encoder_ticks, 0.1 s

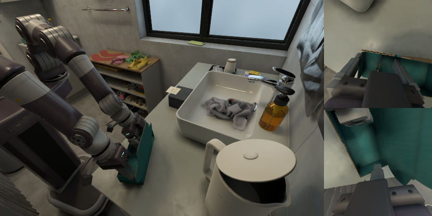R joints -10 61 -9 95 -11 10 -76, 599 -101 61, 39 3 -92, 91 11 39, 0. L joints -19 38 49 53 -38 24 61, 584 69 37, 41 13 -90, 17 -98 -7, 94. Torso joints 701. Base. Camera 816 -294 559, -28 71 -64, 95 31 -7
1933,2737,1947,3132,1921,2165,1185,0,1833,2483,2606,2646,1612,2324,2741,94,701,0,0,2048

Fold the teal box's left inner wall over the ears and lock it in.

1933,2738,1946,3128,1924,2170,1182,0,1840,2477,2610,2649,1620,2303,2737,94,700,0,0,2048
